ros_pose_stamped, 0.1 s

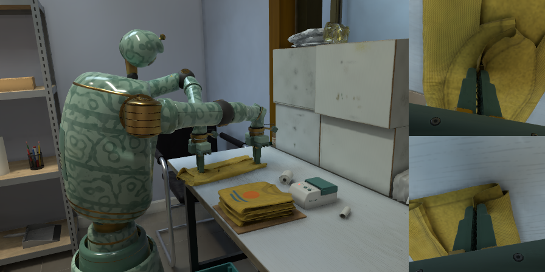R 639 37 773, 0 1 -100, 13 -99 -1, 3. L 378 46 778, -1 0 -100, 12 -99 -1, 4. Base. Camera -52 -1160 1228, 34 91 -24, 93 -37 -6
right_pose: {position: {x: 0.6390, y: 0.0373, z: 0.7726}, orientation: {x: -0.998, y: -0.064, z: 0.000, w: 0.003}}
right_gripper: {position: 0.0031}
left_pose: {position: {x: 0.3784, y: 0.0456, z: 0.7783}, orientation: {x: -0.998, y: -0.061, z: 0.007, w: 0.003}}
left_gripper: {position: 0.0038}
base: {forward: 0.0000, left: 0.0000, turn_left: 0.000}

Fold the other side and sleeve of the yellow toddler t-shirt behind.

right_pose: {position: {x: 0.6386, y: 0.0373, z: 0.7728}, orientation: {x: -0.998, y: -0.064, z: 0.000, w: 0.003}}
right_gripper: {position: 0.0059}
left_pose: {position: {x: 0.3784, y: 0.0455, z: 0.7784}, orientation: {x: -0.998, y: -0.061, z: 0.007, w: 0.003}}
left_gripper: {position: 0.0063}
